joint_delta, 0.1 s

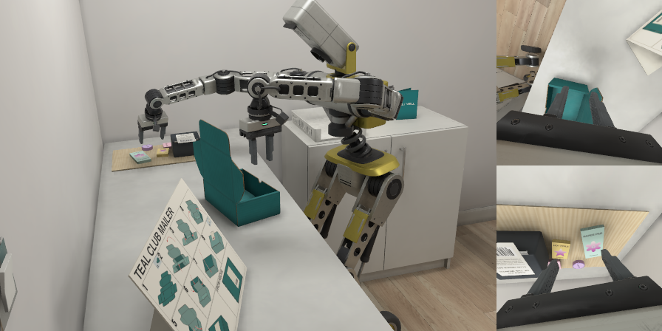R joints 95 44 -110 38 77 -82 89, 549 -573 910, -4 -47 -88, 100 -6 -1, 80. L joints 114 32 -105 73 110 -95 -54, 527 195 1036, 0 0 -100, 100 -6 0, 40. Torso joints 358. Base. Camera 1271 1283 1534, -50 -78 -37, -83 55 -5

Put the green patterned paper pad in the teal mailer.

R503507492508504501505500 L502504498506496499506500 B500500506
